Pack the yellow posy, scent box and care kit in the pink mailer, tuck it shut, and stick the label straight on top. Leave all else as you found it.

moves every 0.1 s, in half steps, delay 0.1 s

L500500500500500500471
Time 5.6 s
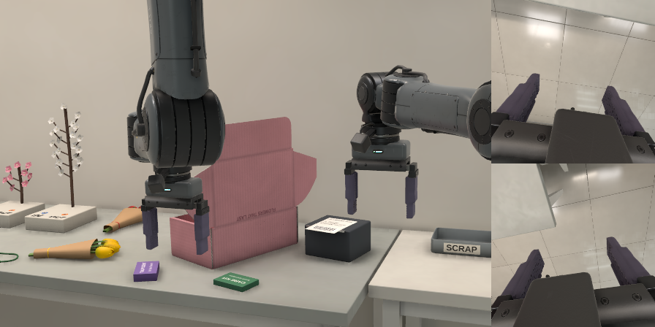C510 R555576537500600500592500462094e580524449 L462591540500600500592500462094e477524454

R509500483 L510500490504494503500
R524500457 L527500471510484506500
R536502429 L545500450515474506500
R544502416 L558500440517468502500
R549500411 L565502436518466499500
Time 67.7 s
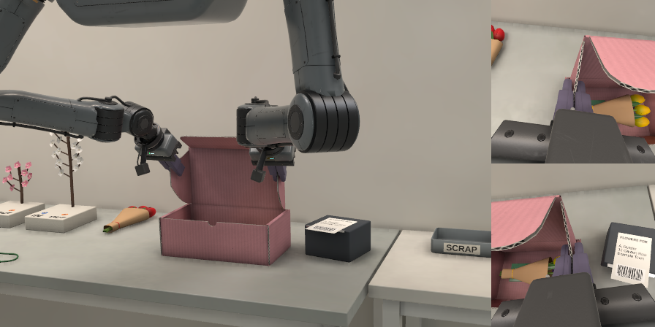C510 R513575631519566572597500474007e524530507 L451575655534567566589500454006e359520572

R485516481527516492500 L501518477527484487500
R488520482531510490500 L499522478529490486500
R489522481533506489500 L495526478532496487500
R489524481533502489500 L493528479532498487500
R492526482530498488500 L494530481530500488500
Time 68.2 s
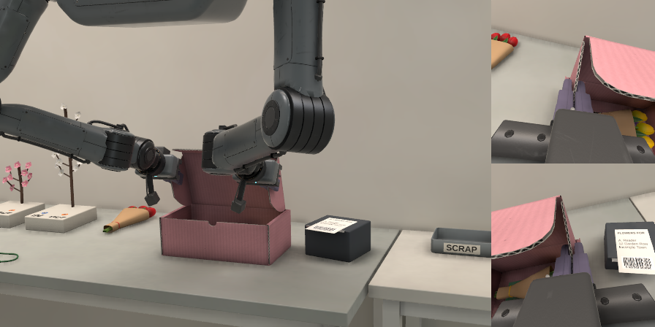C510 R509581625537538585592501460006e515529504 L450580648531538587594499466006e367522559

R495528482530498488500 L495530482531502490500
R494528485530498488500 L494532485531504490500
R494528485529498486500 L495532487529502491500
R496522489524500489500 L497528490523502492500
R496516493517500493500 L501522493517502493500
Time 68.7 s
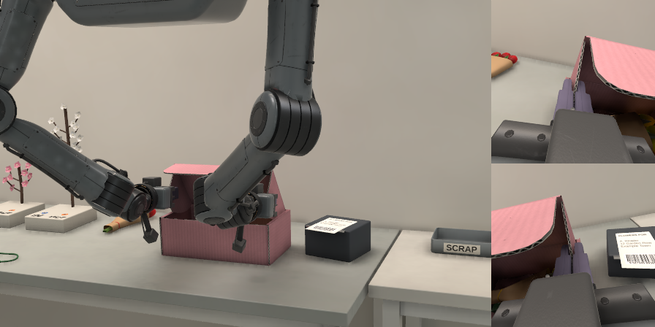C510 R507588620538507592592501462006e508530511 L448587644535506593594499465006e378527557

R496510497510500497500 L501514497507500496500
R500504500
L503504501498500501500
hold
R500500500500500500514
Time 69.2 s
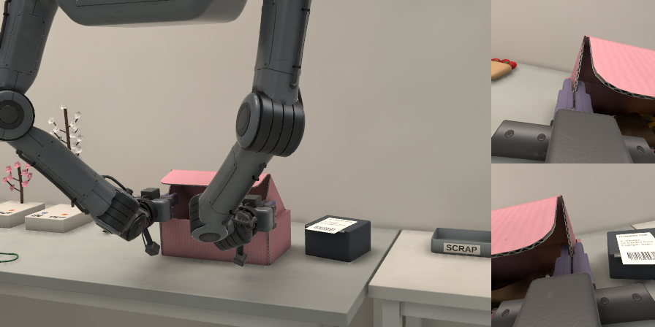C510 R507590620538500592592501462006e506531513 L448589643535500594594499465006e382528557

hold
hold
hold
R499500494
R489500472
R481500449
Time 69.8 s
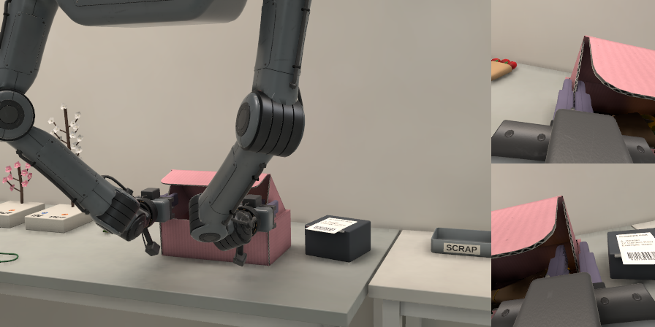C510 R506590619538500592592501462020e505530512 L448589643535500594594499465006e382528557

R482500439e499490466
R491500443e503488469
R516498455500498500500
R537494463497496499500
R534484467491488496500
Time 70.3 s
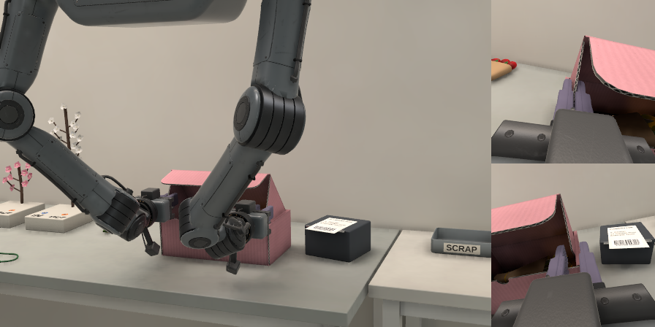C510 R504590605537500593593501463020e506528504 L448589643535500594594499465006e382528557

R513472470485478494540
R491460475480466493540
R476452486475458491540
R467450502473456492540
R462450519474456494536
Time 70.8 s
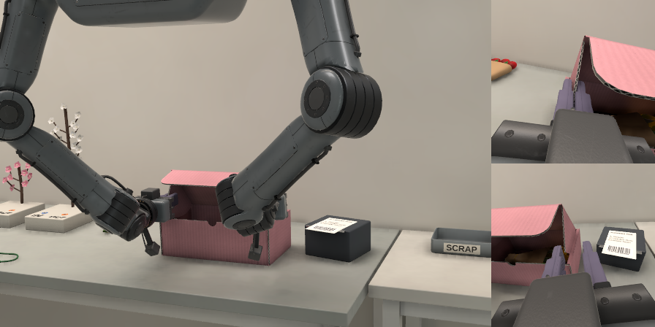C510 R505580598510517598599491492043e542517489 L448589643535500594594499465006e382528557

R459450532474454494500
R456454541476454493500
R455460546476454490500
R456466548476454490500
R456470548477454488500e559498581
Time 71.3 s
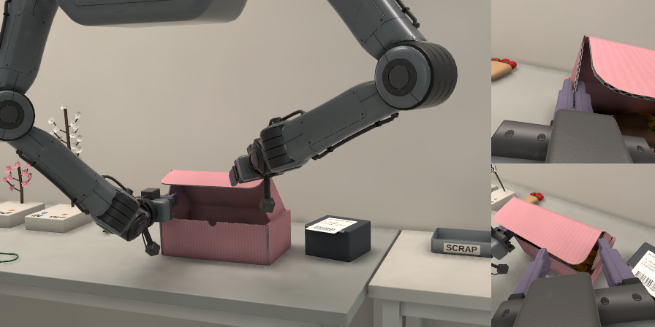C510 R495568607475539589594487532072e561512496 L448589643535500594594499465006e382528557

R456476548478454485500e547506593
R458484548476456481500
R459490546477458479500
R462498542477460476500
R466506537476462474500
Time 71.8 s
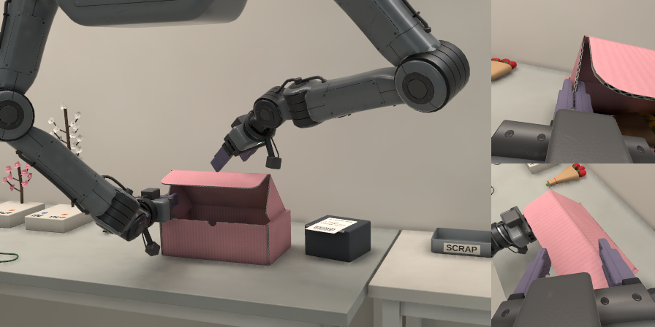C510 R482563619451563561569485571072e572514521 L448589643535500594594499465006e382528557

R467510532477464471500
R470514528477466471500
R474524524481476478500
R478532519488484486500
R481540511493492492500
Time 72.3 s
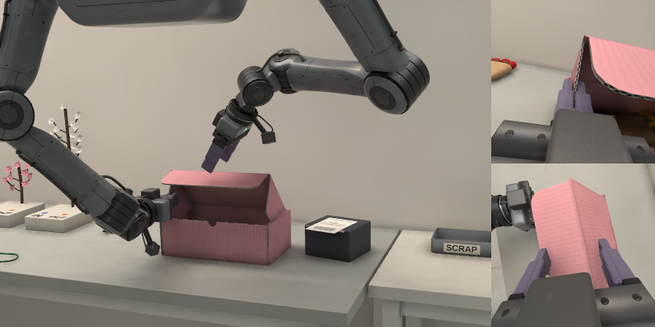C510 R475566626455584532539486591072e564518556 L448589643535500594594499465006e382528557

R487536510
R493522504
hold
hold
hold
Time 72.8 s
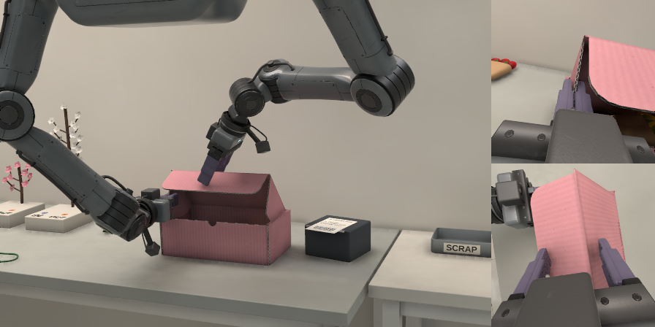C510 R472574628457586528535488593072e560519560 L448589643535500594594499465006e382528557

L500502500498500501514
hold
hold
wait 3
L495500487
L486500458e488490484
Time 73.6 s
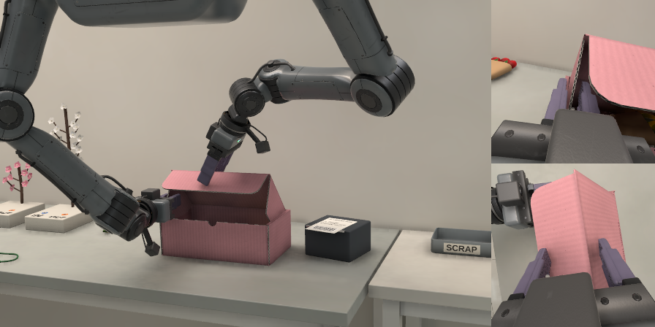C510 R472574628457586528535488593072e560519560 L448590642535500594594499465020e381527557

L475500443
L472500445
L463498466500502500500
L448498493500504500500
L446492510497510506500
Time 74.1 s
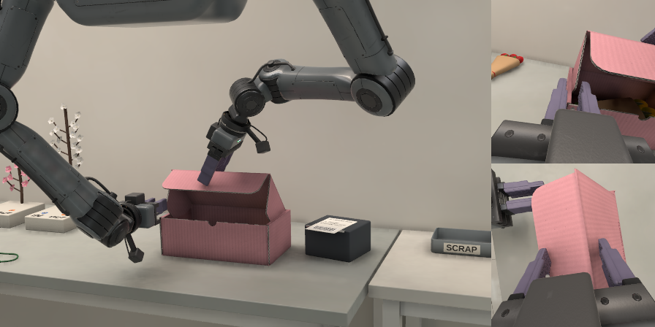C510 R472574628457586528535488593072e560519560 L438589631537501593593499463020e374523552

L463482507492522514500
L476478511488534520540
L482480526488542523540
L489488550486544524540
L494498572485544522540
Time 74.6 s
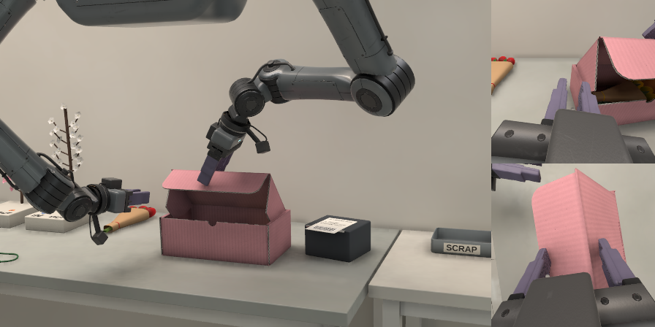C510 R472574628457586528535488593072e560519560 L431585636559517579579509439027e350512564

L500504587487544521540
L506510593487540518540
L511514593489538518531
L517518591489536518500
L523520590490536519500
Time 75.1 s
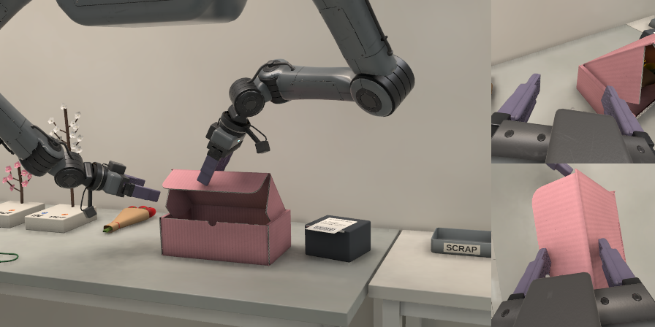C510 R472574628457586528535488593072e560519560 L432587660579538548547512413094e339501595

L533524584490536519500
L546526578491538521500
L559526568492538523500
L571526554491538525500
L583526538493538529500
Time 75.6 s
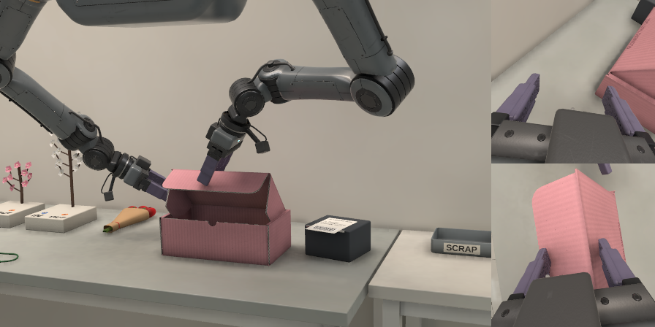C510 R472574628457586528536488593072e560519560 L447595683580559512508510401094e358504626

L591522520495536528500
L594518500495532528500
L595516481496528530500
L594514471497524527500
L589512462498520524500
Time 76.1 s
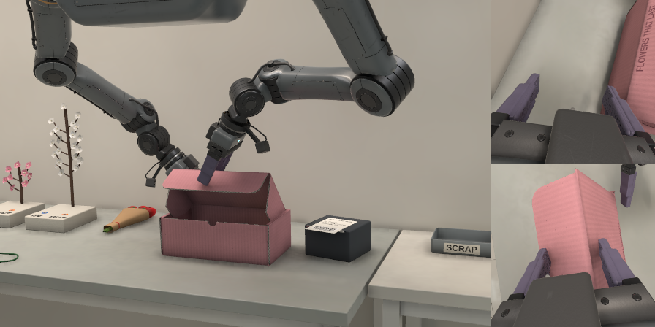C510 R472574628457586528536488593072e560519560 L470600683564576489478504402094e383504642

L586510457498520524500
L575508463498518522500
L560506471500512516500
L533504481499508510500
L514502492500504504500
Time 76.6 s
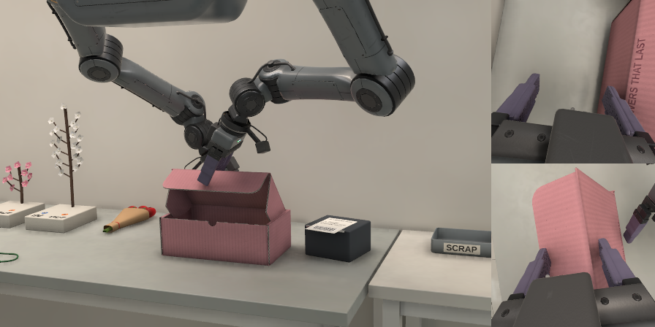C510 R472574628457586528536488593072e560519560 L490603673546586479463497407094e411502646

hold
hold
hold
hold
L499502494
R500504500 L499504487500502500500
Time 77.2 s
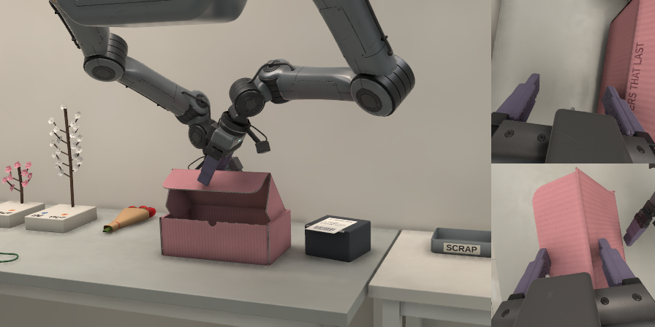C510 R472574628457586528535488593072e560519560 L491603672545587479462497407094e411503646

R500516504502502499500 L498504485500504500500
R503528510505504497500 L500504488e497496504
R503530510510504497500 Le499496503
R505528509513502495500 L500500496
R505528509
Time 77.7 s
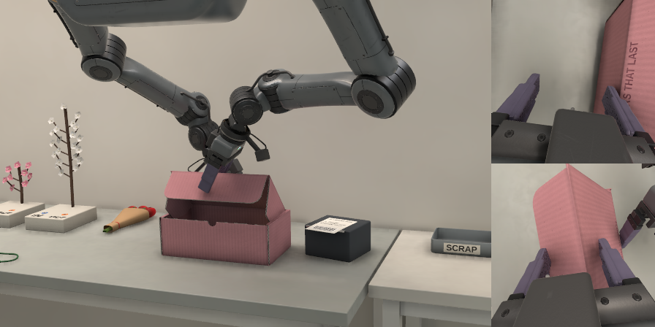C510 R472579630459585533537482591072e560520557 L491603670545587479461497408094e410502646

R507526512503500498500
R507522517498500501500
R507518517494500501500
R506520515498500501500
R504522507505500497500
